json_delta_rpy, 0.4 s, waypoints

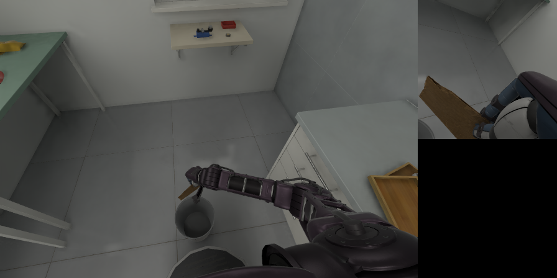R 429 -44 689, 0 0 -100, 87 50 0, 0, tips 12 33 105, 17 43 106, 4 41 105, -10 39 102, -23 40 92. Base. Head -16 52. Camera 123 -23 1378, 59 -17 -79, -27 -96 0

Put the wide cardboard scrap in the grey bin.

{"arm": {"position": {"x": 1.0, "y": 5.4, "z": -106.8}, "rotation": {"roll": -4.2, "pitch": 6.2, "yaw": 0.3}, "thumb": {"thumb_x": 2.8, "thumb_y": 29.9, "thumb_z": -16.0}, "index": {"index_x": -1.0, "index_y": -19.9, "index_z": -10.0}, "middle": {"middle_x": 0.3, "middle_y": -4.9, "middle_z": -1.8}, "ring": {"ring_x": 0.0, "ring_y": -3.0, "ring_z": -2.0}, "little": {"little_x": 0.4, "little_y": 0.5, "little_z": -0.1}}, "base": {"forward": -0.2, "left": 0.0, "turn_left": 0.1}}
